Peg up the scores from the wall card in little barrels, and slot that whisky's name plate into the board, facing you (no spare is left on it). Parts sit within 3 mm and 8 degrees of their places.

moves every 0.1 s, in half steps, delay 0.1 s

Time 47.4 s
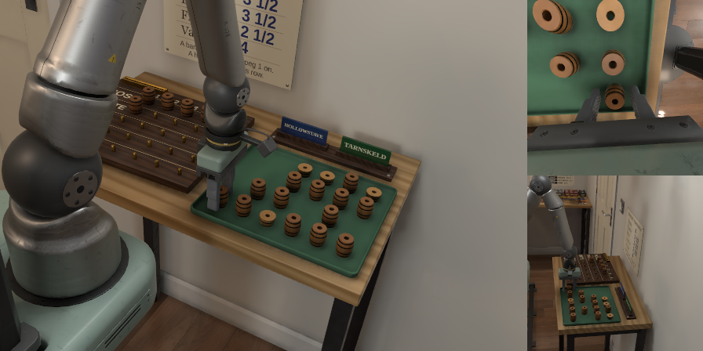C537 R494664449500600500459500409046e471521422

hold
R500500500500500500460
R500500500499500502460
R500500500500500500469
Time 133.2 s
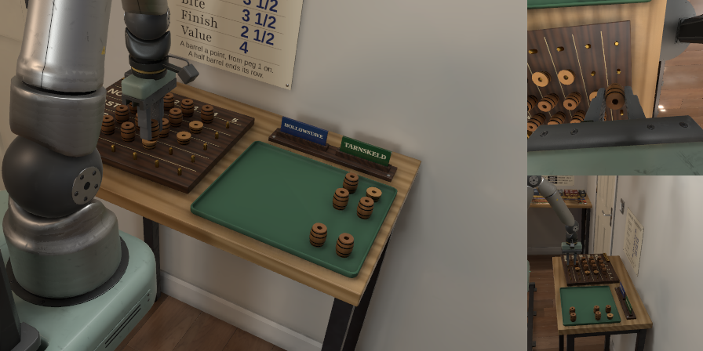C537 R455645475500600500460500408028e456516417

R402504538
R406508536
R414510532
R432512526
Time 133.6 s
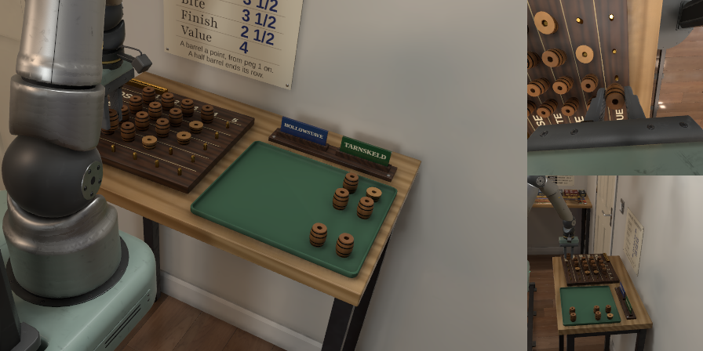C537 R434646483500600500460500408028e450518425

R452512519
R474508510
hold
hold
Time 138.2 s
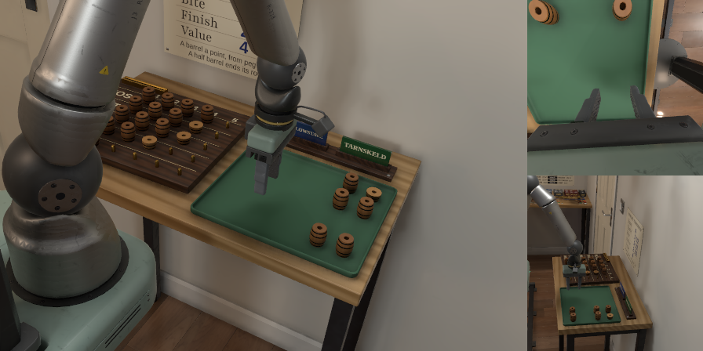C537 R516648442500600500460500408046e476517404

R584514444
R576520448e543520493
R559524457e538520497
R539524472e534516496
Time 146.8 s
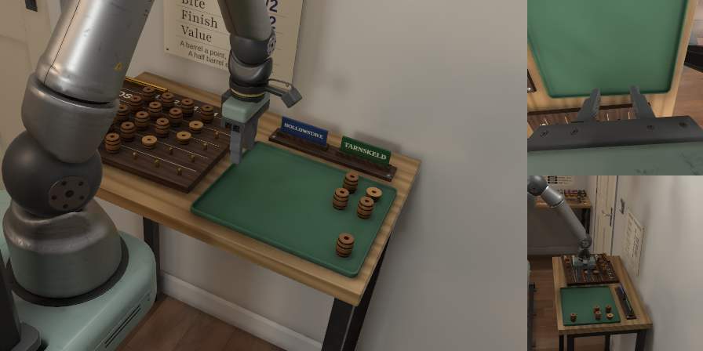C537 R502648465499600500459500409046e476520414

R605500475
R604500474
R604504477
R602510476
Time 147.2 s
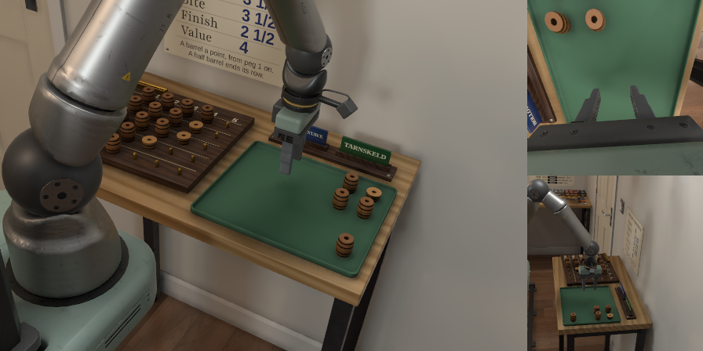C537 R528648459500600500459500409046e486524412

R594518477
R583524481
R560524488
R537522491
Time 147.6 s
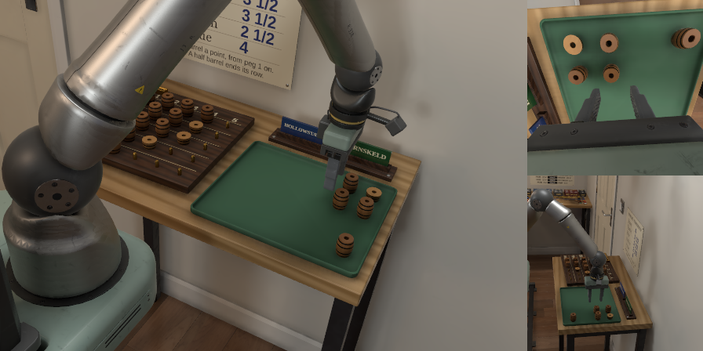C537 R548652455499600500459500409046e498531410

R518512496
R506504499
hold
hold
R500518500
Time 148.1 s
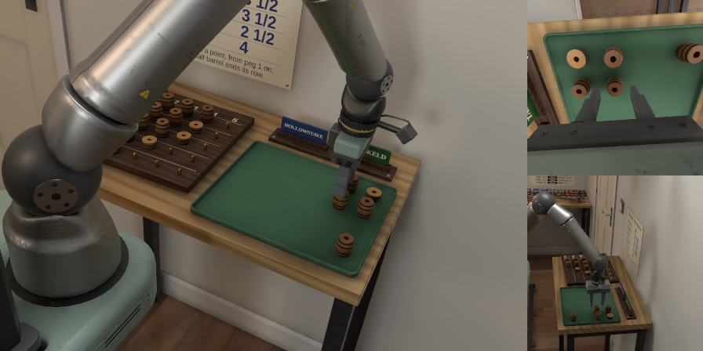C537 R552654454500600500459500409046e502534411

R500534500
R499538502
R499532502
R500522500
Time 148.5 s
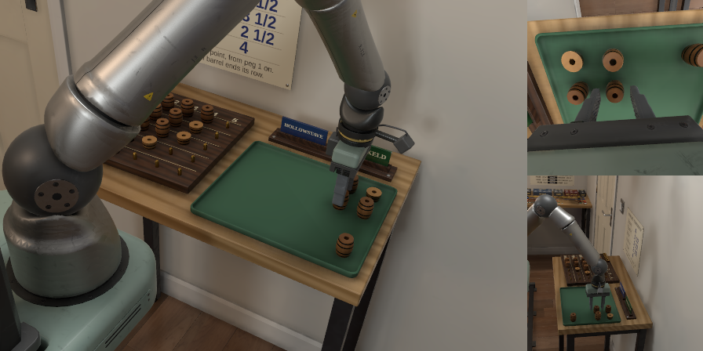C537 R552659454500600500459500409046e504537412

R500512500
hold
R500502500
hold
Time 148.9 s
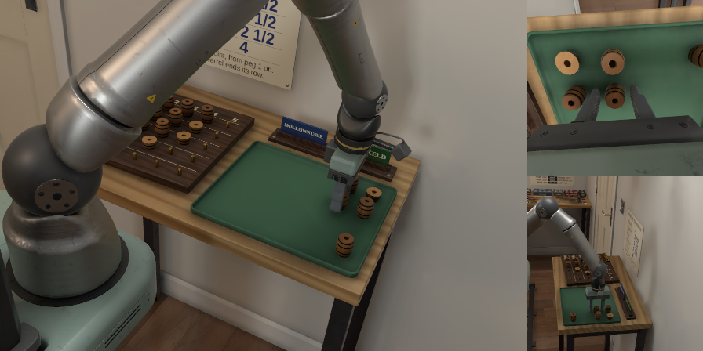C537 R551663454500600500459500409046e506538413

hold
R500500500501498498460
R500500500500498500460
R500500500500500500469
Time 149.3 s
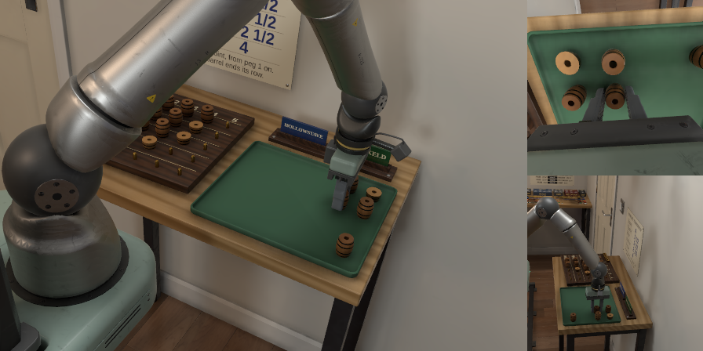C537 R552664454500600500460500409031e506538413

R500500500
R498496499
R500484500
R500468500
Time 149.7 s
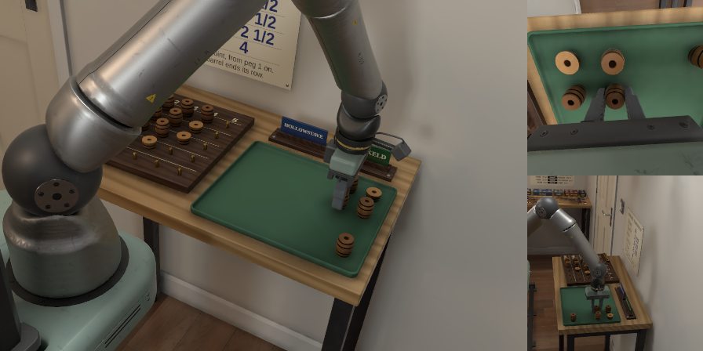C537 R551663454500600500460500409028e506538413

R494450501
R485440503
R460440509
R433448514
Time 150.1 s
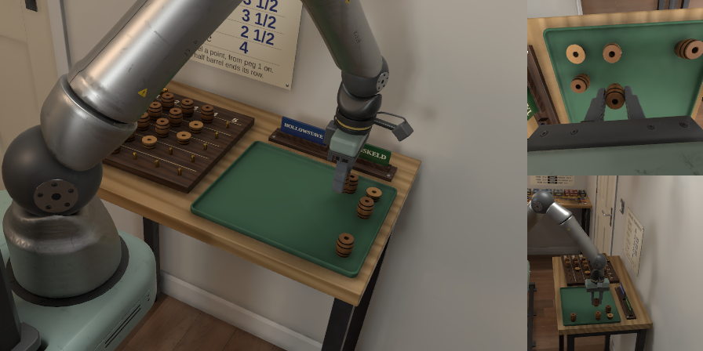C537 R549652455501600500460501409028e501533410

R412466518
R400482521
R397494521
R396498523
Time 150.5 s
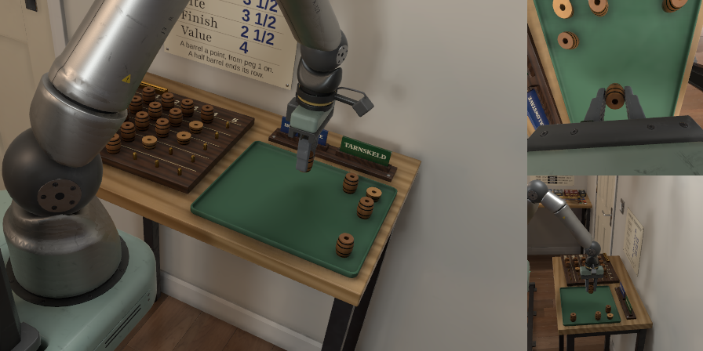C537 R529645459501600500460501409028e488524409

R396500523
R397500521
R397500521
R396500523
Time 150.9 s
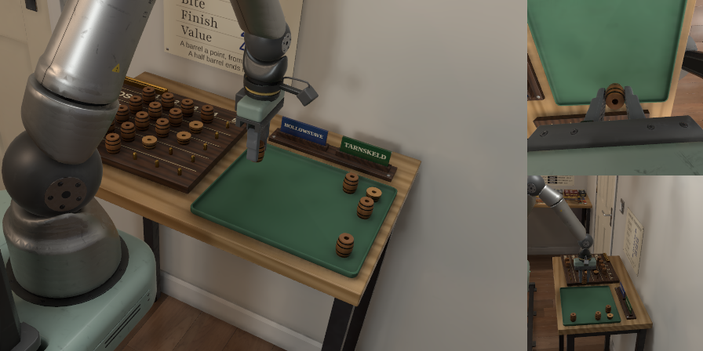C537 R506645463501600500459501409028e477519411

R394500522
R396502520
R397500521
R396500523
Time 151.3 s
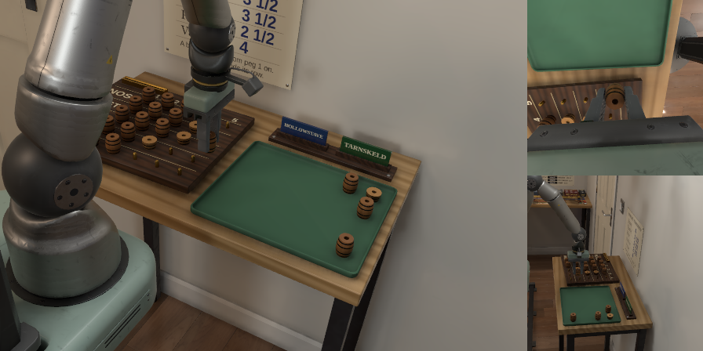C537 R486645467501600500459501409028e467517413

R396502523
R397506521
R407510519
R419512516
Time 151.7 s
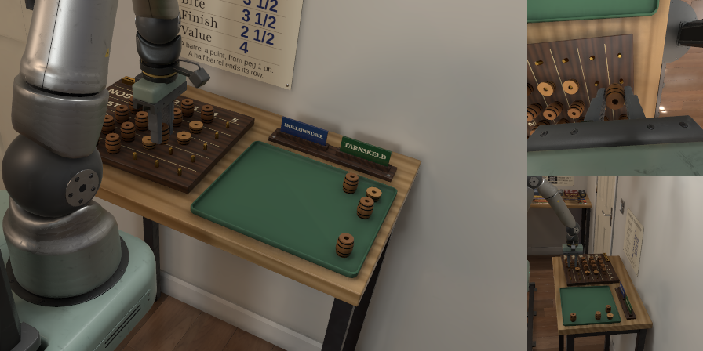C537 R463646472501600500460501409028e459516416

R442512513
R463510509
R481506505
hold
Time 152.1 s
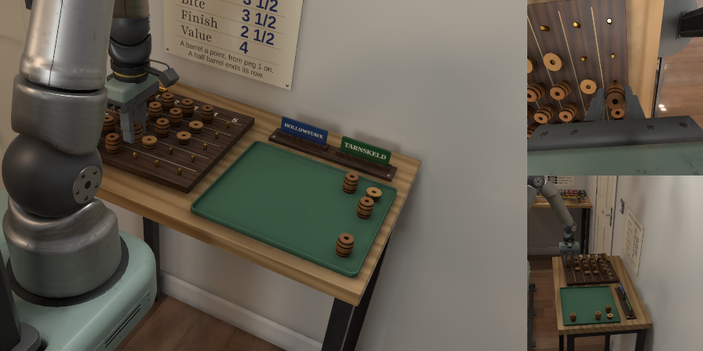C537 R449649475500600500459500409028e456517421

hold
hold
R501516498
R501530498
R502534501
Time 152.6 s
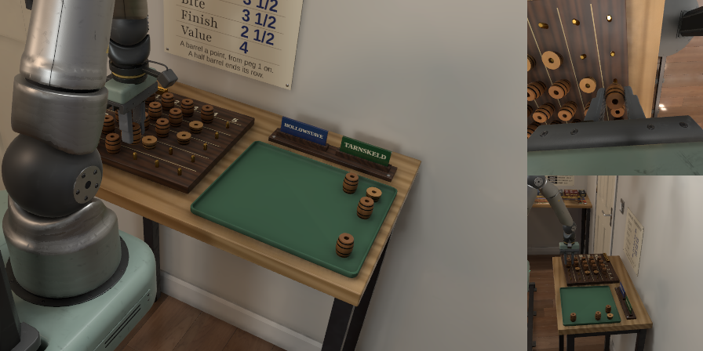C537 R448649475500600500460501409028e456518423

R500528500
R500524500
R500522500
R500518500
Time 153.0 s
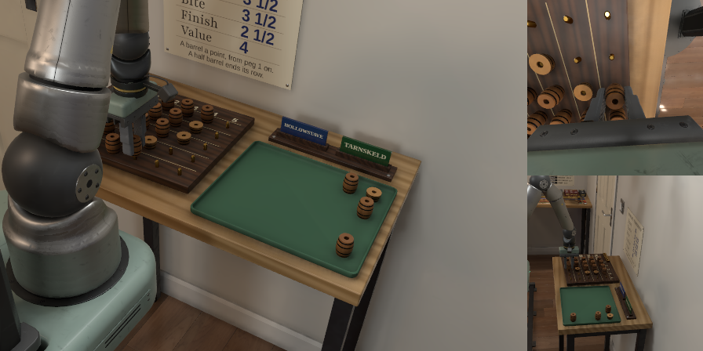C537 R449656475500600500460500409028e457521428

R500514500
hold
hold
hold
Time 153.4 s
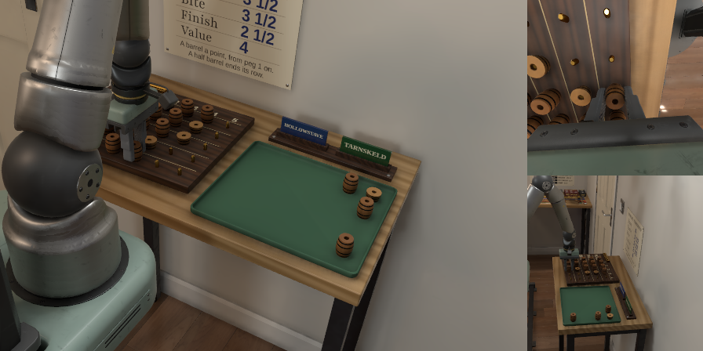C537 R449659475500600500460500409028e457522431

R500500500500500500512
hold
hold
hold
R500494500
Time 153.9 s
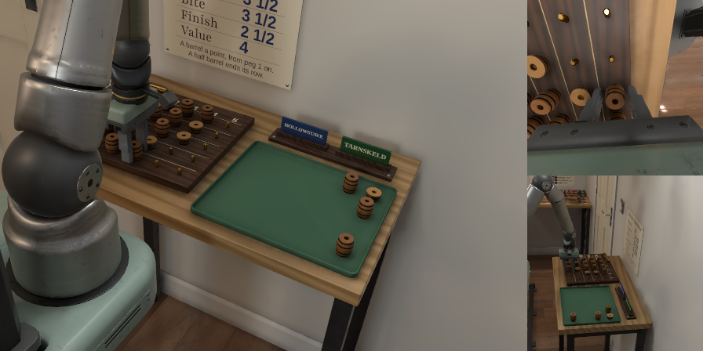C537 R449659475500600500460500409040e457522431

R500482500
R503468500
R506456499
R521458499500500500506
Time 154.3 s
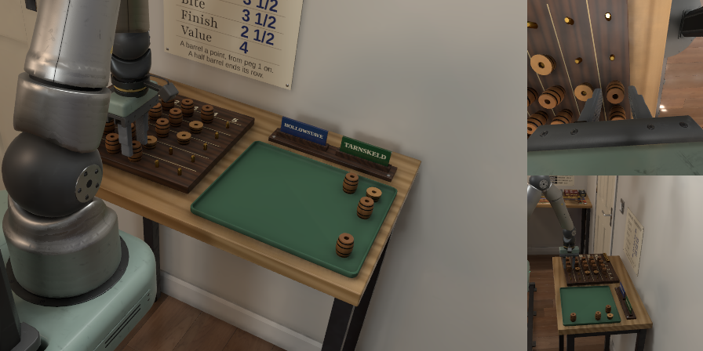C537 R449654475500600500460500409040e457520428

R548470497
R575484495
R592492493
R597496492
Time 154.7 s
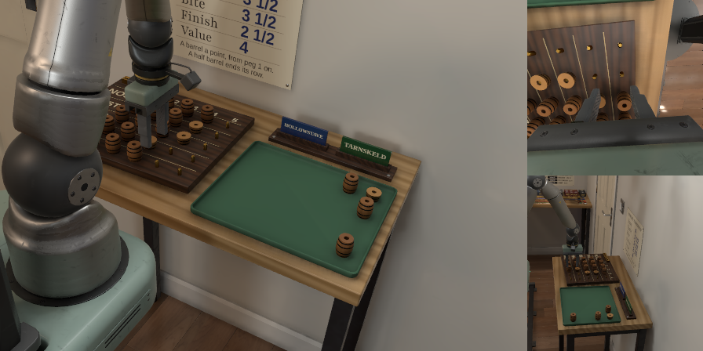C537 R459649475500600500460501409046e460517420

R599498493
R601500495
R600500492
R600500492
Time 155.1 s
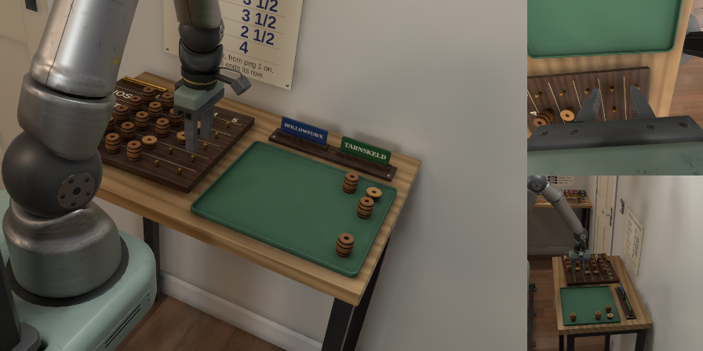C537 R483648473500600500460500408046e468519418

R600500492
R600500492
R599500493
R601500495
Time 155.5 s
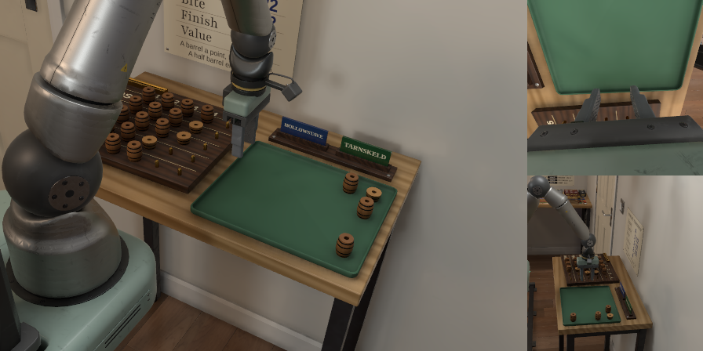C537 R506648471500600500460500408046e478522416

R602500493
R600500492
R599500493
R599502493
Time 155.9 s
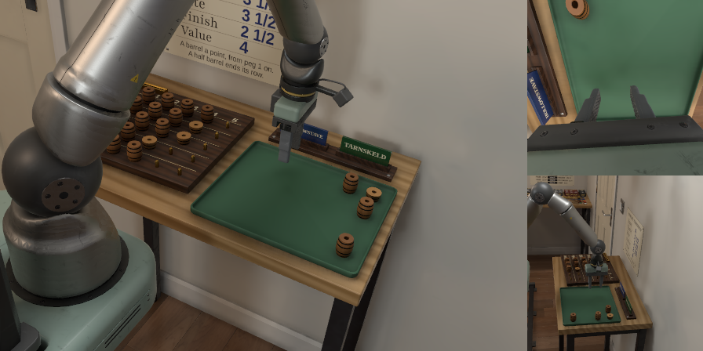C537 R525648470500600500460500409046e489527416

R600508492
R595514492
R585520495
R568524494
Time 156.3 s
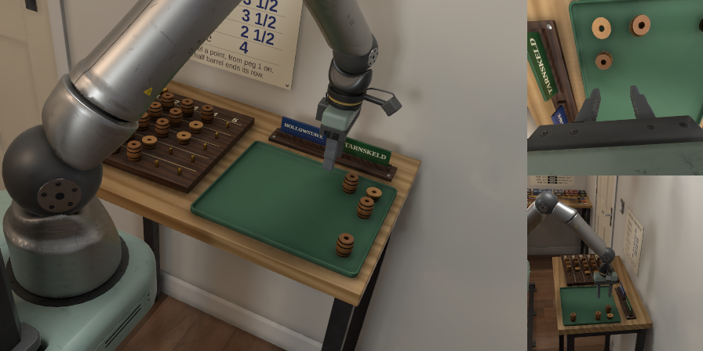C537 R549650468500600500460500409046e500534415

R546524496
R527518498
hold
R502502501
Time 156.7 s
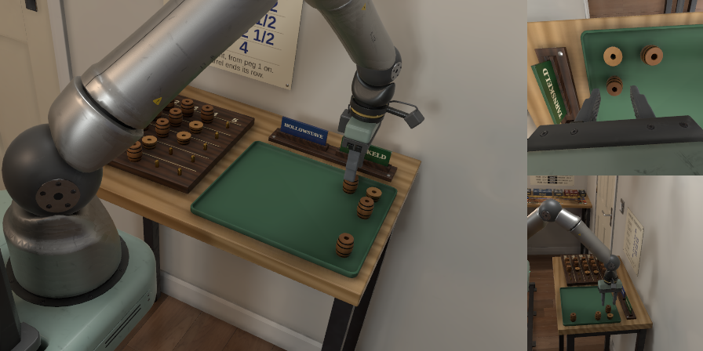C537 R558654467500600500460500409046e507541416

hold
hold
R500516500
R500532500
R500538500
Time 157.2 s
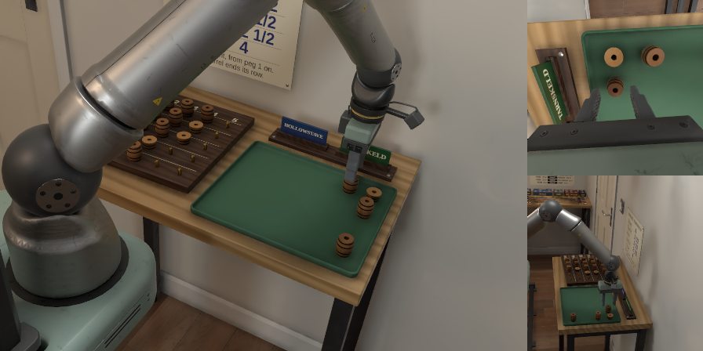C537 R558656468500600500460500409046e508542417

R500534500
R500524500
R500512500
hold
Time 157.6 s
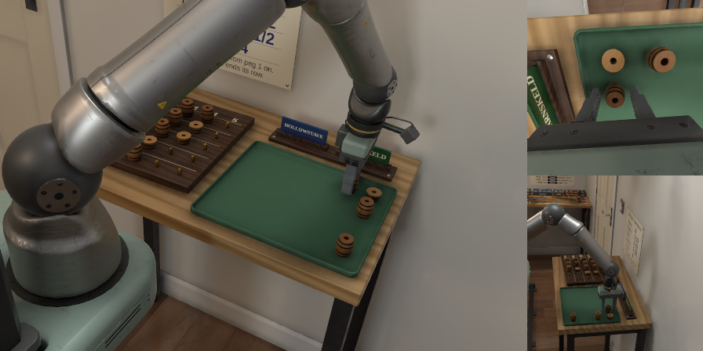C537 R558663468500600500460500409046e510545418

hold
hold
R500500500500500500460
R500500500500500500460
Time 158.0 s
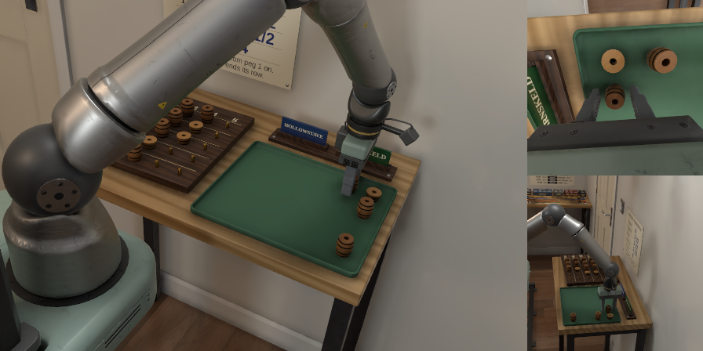C537 R558663468500600500460500409046e510546418

R500500500499500502471
hold
R499492502500500500500
R499476502
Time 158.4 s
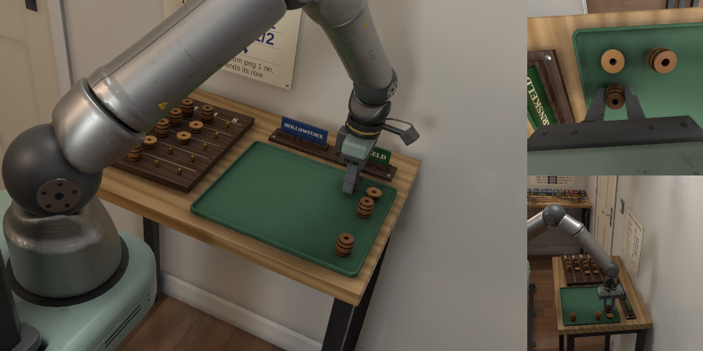C537 R558663467500600500460500409028e511546418

R497458500
R493444499
R473440499
R443444501
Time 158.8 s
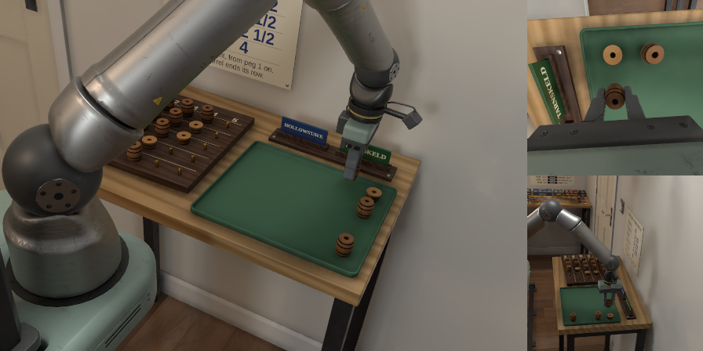C537 R557655468500600500460500409028e507541416

R416456503
R401474504
R391488504
R388496504
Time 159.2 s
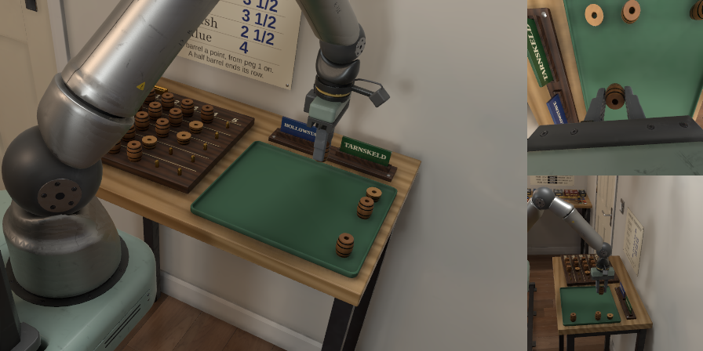C537 R538645468500600500460500409028e495530414

R388498504
R389500502
R389500502
R389500502
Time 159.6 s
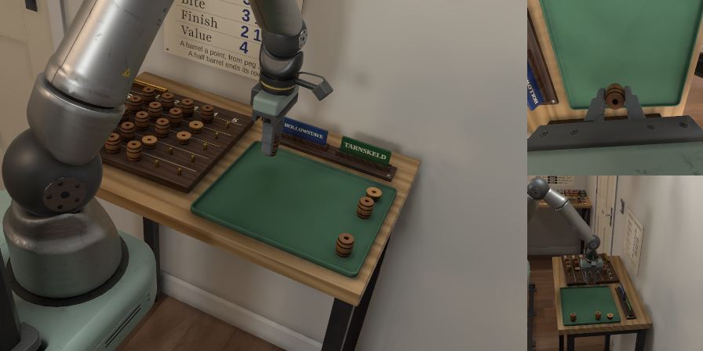C537 R513645469500600500460500409028e483523414

R388500504
R388500504
R389502502
R389504502
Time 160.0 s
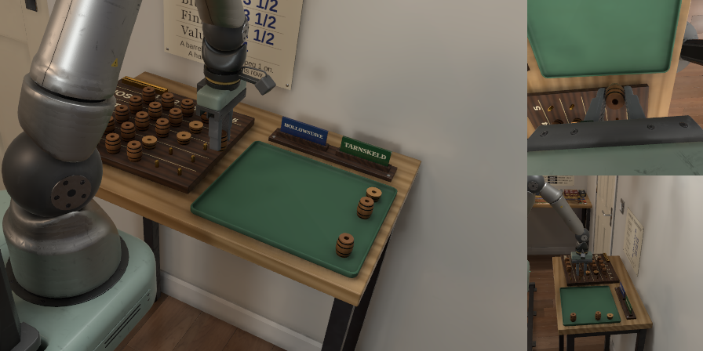C537 R488645469500600500459500409028e471518414

R395506505
R406510503
R425512502
R448512502
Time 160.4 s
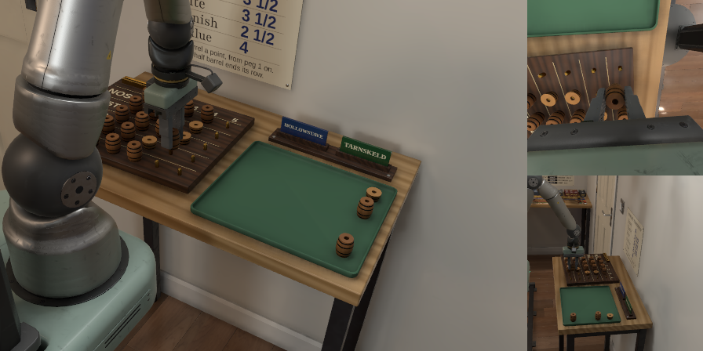C537 R466647470500600500460500409028e462516415

R470510499
R488504499
hold
hold
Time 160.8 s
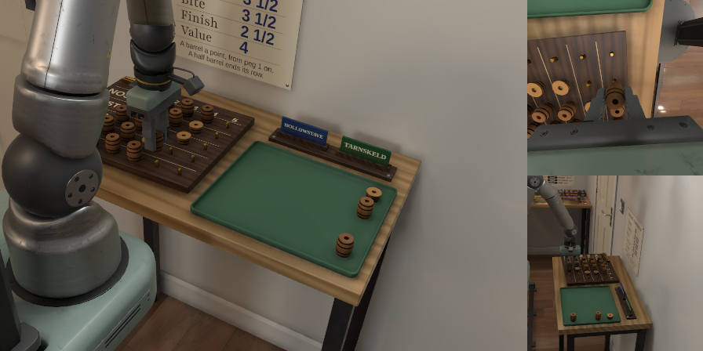C537 R460648470500600500460500409028e460516417

R502516501
R502530501
R502532501
R500528500
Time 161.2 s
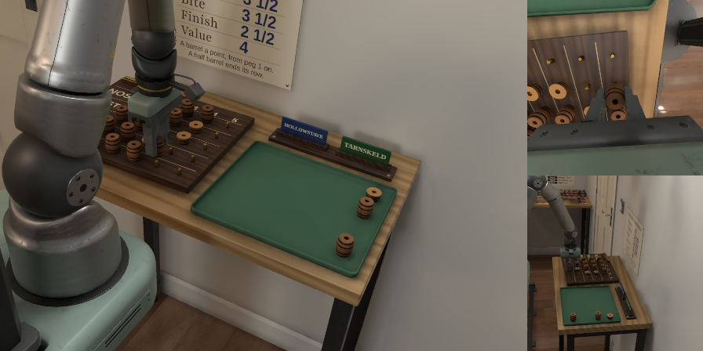C537 R461652470500600500460500409028e461518420

R498526499
R500522500
R501518498
R500514500
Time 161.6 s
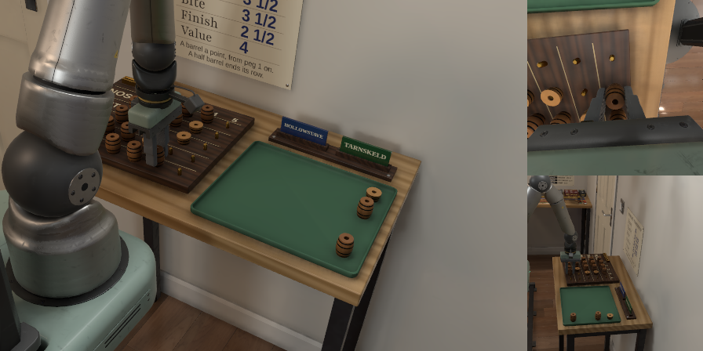C537 R461658470500600500459500409028e463520425

hold
hold
R500500500500500500512
hold
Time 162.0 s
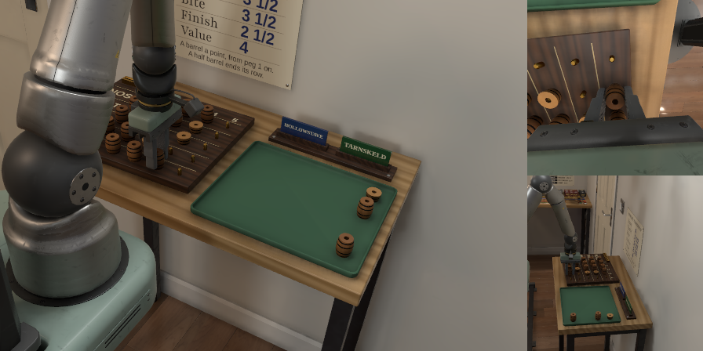C537 R461659470500600500460500409028e463521427

hold
hold
R500498500
R500488500
R501476498
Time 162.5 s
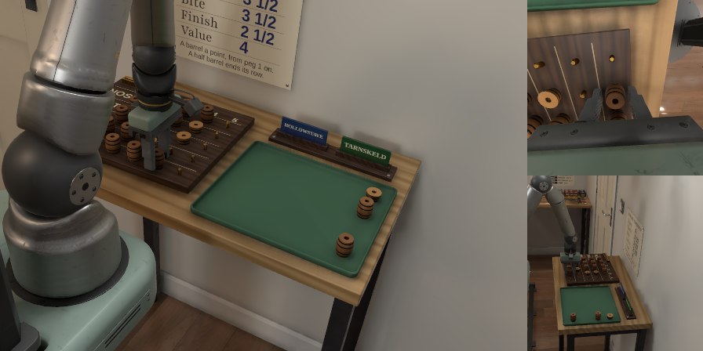C537 R461659470500600500460500408040e463521427

R503462500
R510452503500500500492
R534450509
R563454513
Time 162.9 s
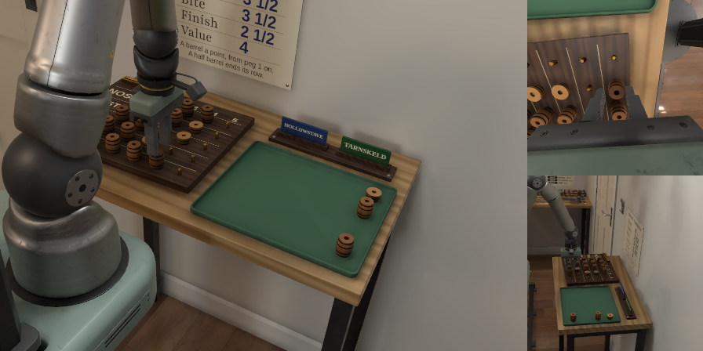C537 R463650470500600500460500408032e462518420

R583468517
R595482518500502500500
R598494520
R598500520
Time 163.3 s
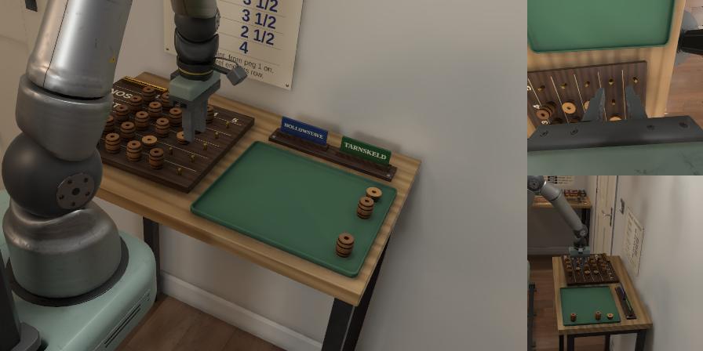C537 R481644474500600500459500409032e466517415

R598500521
R601500520
R599500519
R598500520500502500500
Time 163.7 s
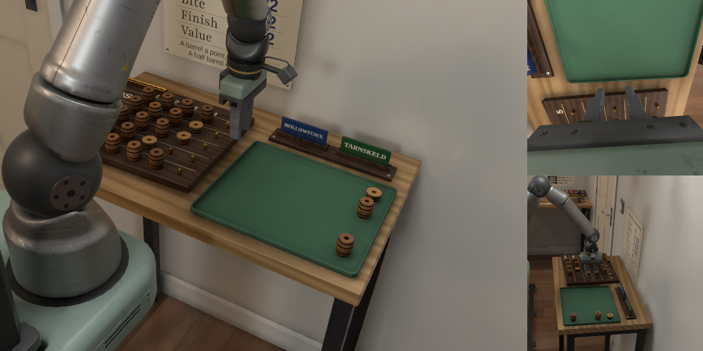C537 R500644478500600500459500409032e477522418

R598500520
R598500521
R599500519
R601500520501502498500
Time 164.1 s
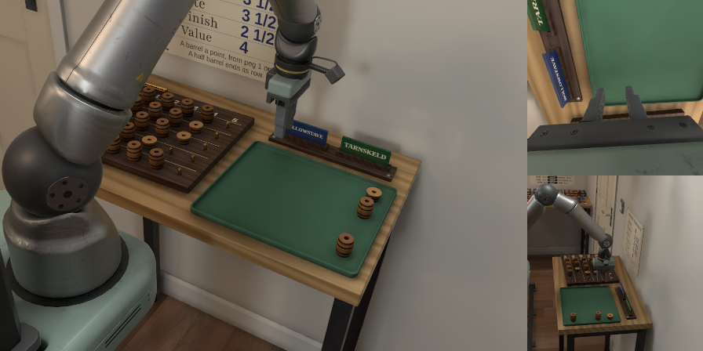C537 R525643483499600500458499409032e488529421

R598502521
R598502520
R598502520
R596504519
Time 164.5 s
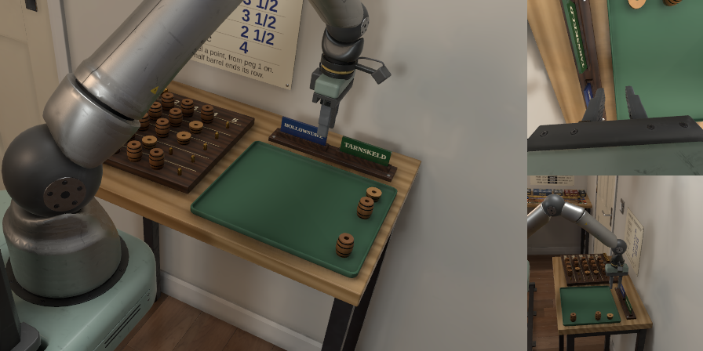C537 R547644488500600500457500410032e500538424

R589510519
R579512516501502498500
R557512511
R535510507
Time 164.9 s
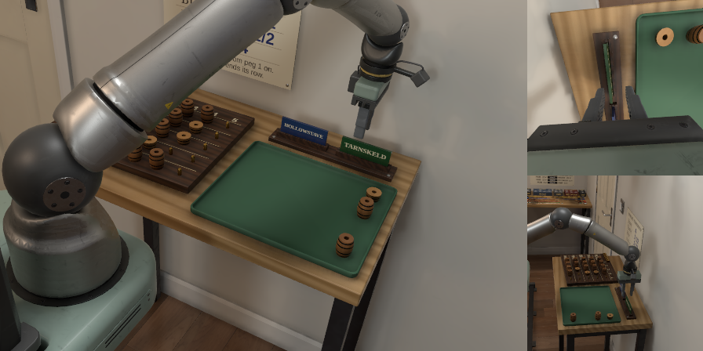C537 R564645491500600500457500410032e510551429

R518506504
hold
hold
hold
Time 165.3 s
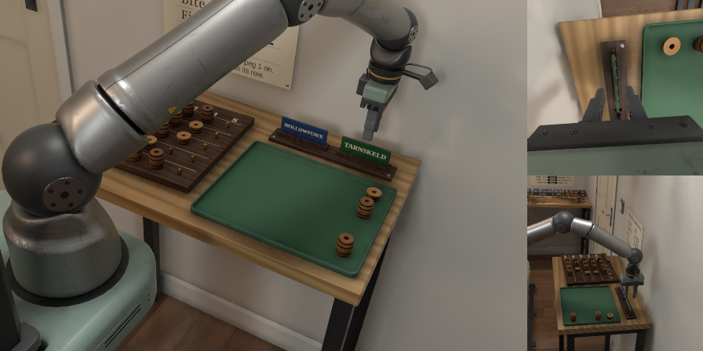C537 R569647492500600500457500410032e512555430

R498522499
R497542498
R498548499
R500540500
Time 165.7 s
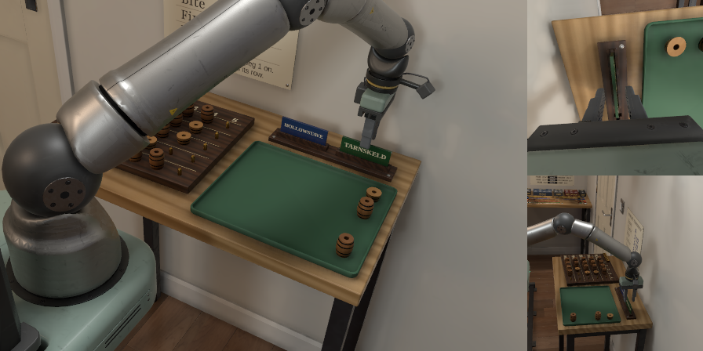C537 R568653492500600500457500410032e513557430

R500528500
R499514502
hold
R500502500
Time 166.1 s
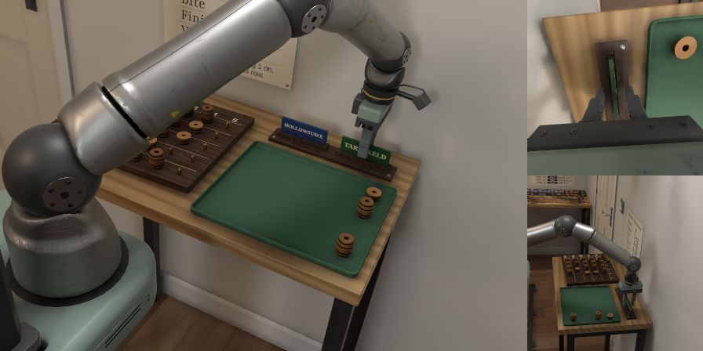C537 R568658492500600500457500410032e514560431

R501500498500502500468
hold
hold
hold
